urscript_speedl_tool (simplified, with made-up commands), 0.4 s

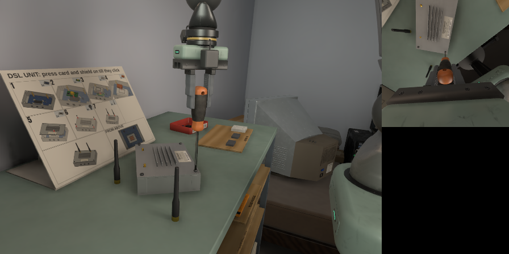R 23 104 567, 1 100 0, 88 -1 47, 31. Base. Camera 322, 1 28 96, 100 -4 0

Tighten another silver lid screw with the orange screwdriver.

speedl(in_tool([0.003, -0.003, 0.000, 0.00, 0.00, 2.19]), a=5)
rq_move(204)
set_base([0.000, 0.000, 0.000])
